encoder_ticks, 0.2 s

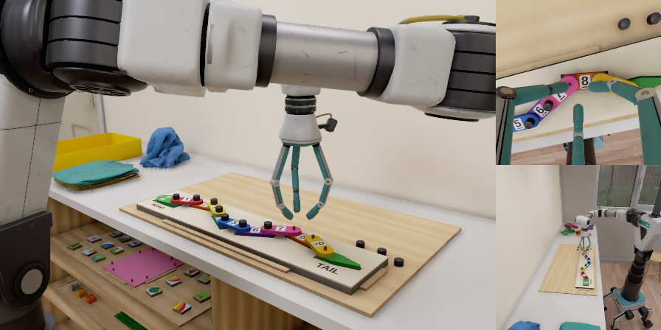R joints 76 67 -76 109 -97 90 14, 457 -284 86, 0 1 -100, -89 -45 0, 32, tips 0 -23 200, 19 12 200, -19 11 200. Torso joints 339. Base. Camera -327 -532 409, 88 40 -26, 41 -91 -2
2909,2805,1178,3285,945,3072,2212,32,0,-23,200,19,12,200,-19,11,200,339,0,0,2048

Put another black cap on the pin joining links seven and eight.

2898,2851,1192,3201,954,3057,2237,33,0,-23,200,19,11,200,-19,11,200,339,0,0,2048
